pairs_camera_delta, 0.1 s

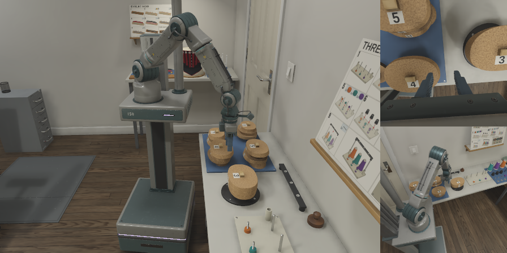R 173 86 1246, 2 91 42, 1 42 -91, 44. Base. Camera 740, -2 -91 -42

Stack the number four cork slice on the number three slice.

position x=-11 y=-20 z=+46 rotation rx=+0.2 ry=-0.1 rz=+0.1 | base forward=+0 left=+0 turn_left=+0.0
